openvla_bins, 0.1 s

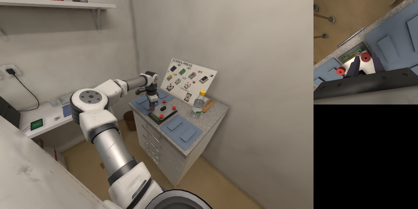R -34 20 735, 0 76 65, -38 -60 71, 35. Base. Camera 556, 0 -77 -64

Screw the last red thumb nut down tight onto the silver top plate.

128 129 129 128 127 127 82 128 128 128
